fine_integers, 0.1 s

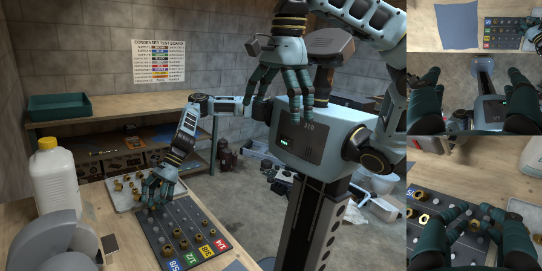R 609 -137 74, 61 21 -76, 33 -94 0, 18, tips 19 -17 131, 19 17 131, -19 18 132, -19 -18 132. L 443 158 452, 0 0 -100, 0 -100 0, 112, tips 19 66 131, 19 -66 131, -19 -66 131, -19 66 131. Base. Camera 819 489 581, -49 -78 -38, -86 52 5
60899,-13687,7363,-28071,-4790,-10246,1778,1858,-1698,13146,1857,1700,13104,-1857,1763,13205,-1857,-1830,13203,44306,15806,45200,-31412,-12,33,11170,1856,6610,13104,1857,-6607,13105,-1857,-6607,13104,-1857,6614,13101,0,0,0

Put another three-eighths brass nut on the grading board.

57075,-7824,7397,-27520,-6047,-9997,1703,1858,-1694,13087,1857,1705,13109,-1857,1526,13161,-1857,-1565,13120,44299,15809,45201,-31416,-11,35,11170,1856,6610,13104,1857,-6607,13105,-1857,-6607,13104,-1857,6614,13101,-8,-3,-2
